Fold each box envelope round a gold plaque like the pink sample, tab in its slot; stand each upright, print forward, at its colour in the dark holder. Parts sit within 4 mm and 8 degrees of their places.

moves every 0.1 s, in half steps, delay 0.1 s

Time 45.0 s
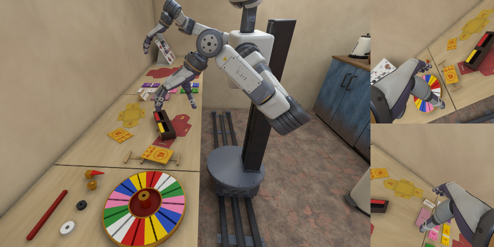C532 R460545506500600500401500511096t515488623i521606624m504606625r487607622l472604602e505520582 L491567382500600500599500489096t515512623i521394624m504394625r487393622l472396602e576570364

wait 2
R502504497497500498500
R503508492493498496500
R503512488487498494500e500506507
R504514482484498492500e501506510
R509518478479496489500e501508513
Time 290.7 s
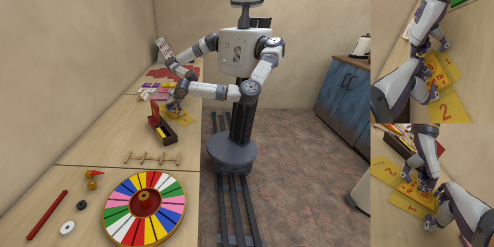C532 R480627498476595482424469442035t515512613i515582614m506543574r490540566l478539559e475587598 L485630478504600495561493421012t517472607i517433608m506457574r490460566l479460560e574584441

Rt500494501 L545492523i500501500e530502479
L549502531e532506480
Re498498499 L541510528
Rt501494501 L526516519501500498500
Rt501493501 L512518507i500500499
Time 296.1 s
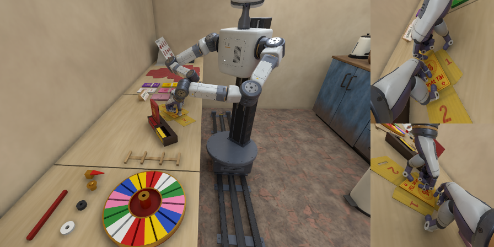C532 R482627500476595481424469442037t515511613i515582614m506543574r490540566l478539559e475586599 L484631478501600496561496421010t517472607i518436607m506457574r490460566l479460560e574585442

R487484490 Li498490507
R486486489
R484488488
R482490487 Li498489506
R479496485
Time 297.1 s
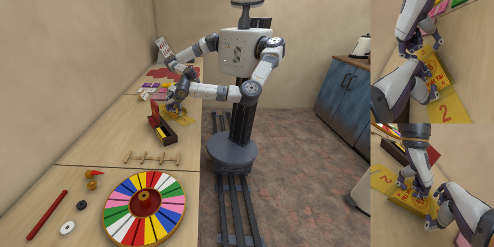C532 R479621497476595481424469442036t515511613i515582614m506543574r490540566l478539559e474583597 L484631478501600496561496421011t517472607i518435607m506457574r490460566l479460560e574585442

R520524517 Li497489507
R516532512t500499500 Li497489507
R507534504
R497528498 Li497488507
R490518494
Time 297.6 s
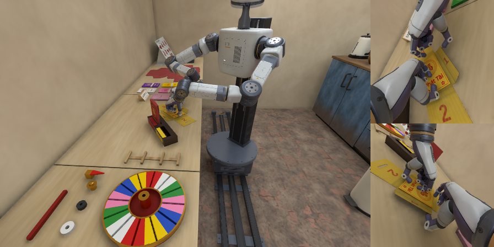C532 R483626501475595481424469442036t515512613i515582614m506543574r490540566l478539559e475586599 L484631478501600496561496421011t517472607i517435607m506457574r490460566l479460560e574585442

R485508490
R484502488
R482498487
R482496487
R481494488
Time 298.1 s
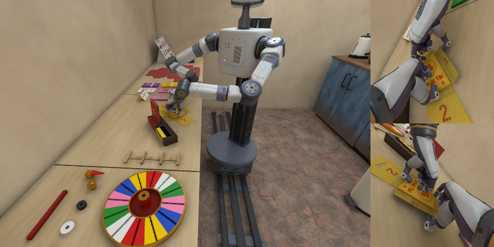C532 R480627499476595481424469442036t515511613i515582614m506543574r490540566l478539559e475586598 L484631478501600496561496421011t517472607i517434607m506457574r490460566l479460560e574585442

R481494488
R483494489
R484494488t499501500
R484494488
R482496487t499501499
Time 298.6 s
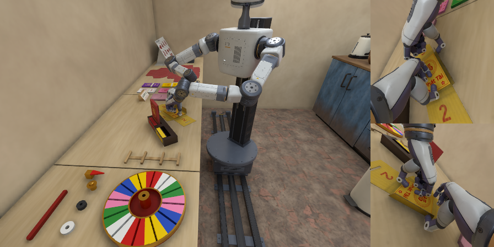C532 R477624496476595481424469442037t515510613i515582614m506543574r490540566l478539559e474585597 L484631478501600496561496421011t517472607i517434607m506457574r490460566l479460560e574585442

R480498487
R480502487t500502499 Li497487507
R478506486
R479510485e496494491 L502528497
R481512486 L501522498i497488507
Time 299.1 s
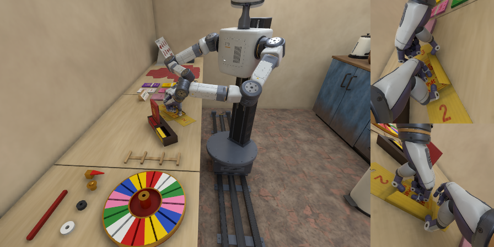C532 R474624494476595481424469442037t515511612i515582614m506543574r490540566l478539559e474584595 L484631478501600496561496421011t517472607i517434607m506457574r490460566l479460560e574585442

R486514489 L501512498
R492510495 L500504500
L501496503
Rt500500501 L501490506
L511488512i499494502
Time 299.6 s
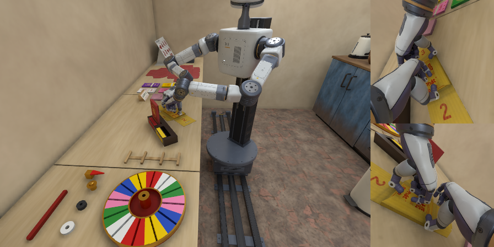C532 R471625492476595481424469442035t515512612i515582614m506543574r490540566l478539559e473584594 L484630478503600495561494421014t517472607i516430611m506457574r490460566l479460560e574584442

Rt499499501 L527490521i500499500
L531498522i501507496e518500486
L521512515i502510495
R498496499502500497500t500498501 L508520505i502509495
R495484497507500493500 L503526502
